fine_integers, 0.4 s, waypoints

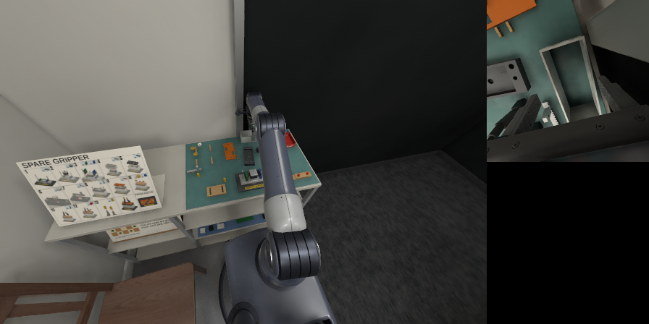R 731 -76 64, 0 0 -100, 100 -9 0, 89. Base. Head -13 52. Camera 16 151 732, 60 -15 -79, -23 -97 1
73109,-7640,6359,23134,21241,-24,8934,0,0,0,-2297,9060

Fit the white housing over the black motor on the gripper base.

73057,-7622,4830,23128,21230,-8,8934,10,17,-3,-2295,9060
